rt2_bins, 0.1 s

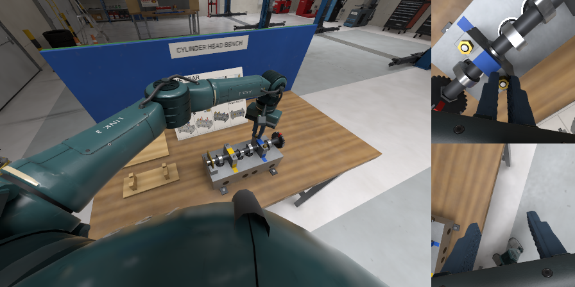R 376 -418 389, 28 -15 -95, -51 -86 -1, 58. L 536 -78 159, -1 -1 -100, 41 91 -1, 12. Base. Head 10 49. Camera 106 14 567, 65 12 -75, 18 -98 0

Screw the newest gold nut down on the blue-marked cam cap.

0 128 128 128 128 128 128 119 128 128 128 128 128 128 192 128 128 128 128 128
